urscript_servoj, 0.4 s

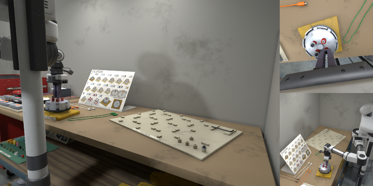R joints -105 94 91 129 88 87 155, 521 244 122, -1 0 -100, 3 -100 0, 9. Torso joints 681. Base. Camera -174 -592 299, 90 42 -14, 43 -90 4
servoj([-1.8396, 1.6338, 1.5874, 2.2534, 1.5283, 1.5242, 2.6981])
rq_move(235)
set_torso([0.681])
set_base([0.000, 0.000, 0.0000])

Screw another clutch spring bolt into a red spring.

servoj([-1.8391, 1.6325, 1.5846, 2.2514, 1.5251, 1.5266, 2.8899])
rq_move(200)
set_base([0.000, 0.000, 0.0001])
